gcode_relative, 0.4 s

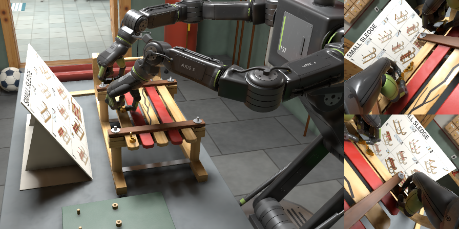R 652 -179 141, 0 -1 -100, 93 36 0, 4, tips 18 33 107, 18 58 108, 7 45 63, -10 42 56, -22 42 51. L 649 25 142, 0 -1 -100, -94 34 0, 4, tips 18 -33 106, 18 -59 108, 7 -45 65, -10 -42 58, -21 -41 52. Base. Camera 791 1019 703, -25 -83 -49, -96 26 4

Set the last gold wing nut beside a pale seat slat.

T1 G91 G1 X0.0 Y0.0 Z0.0 A0.0 B0.0 C0.0 S3.3
T1 M100 (thumb) -0.9 -5.8 2.4
T1 M100 (index) -1.2 7.7 3.6
T2 G91 G1 X0.3 Y-0.2 Z-0.5 A0.0 B0.0 C0.0 S3.7
T2 M100 (thumb) 0.2 2.1 1.3
T2 M100 (index) -0.7 -5.6 2.8
T2 M100 (middle) 0.0 0.1 0.1
T2 M100 (ring) 0.2 0.2 0.0
